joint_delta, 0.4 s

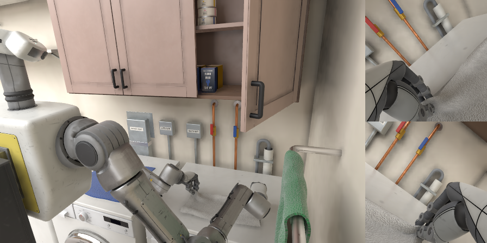R joints 0 33 13 87 61 -29 -31, 610 -577 57, 53 2 -85, 85 3 53, 0, tips 17 41 135, 27 54 136, 7 56 136, -11 51 131. L joints 65 -10 -103 58 14 -62 106, 594 -276 39, 20 -5 -98, -95 22 -21, 3, tips 18 -44 132, 24 -63 135, 7 -63 135, -11 -59 132. Torso joints 889. Camera -328 -644 754, 87 38 -32, 39 -92 -5

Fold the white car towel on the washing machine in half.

R482510497485667572349500t503526489i494486494m499492496 L492502485504453488533497t501485494i498513495m500506497r499501500 T499
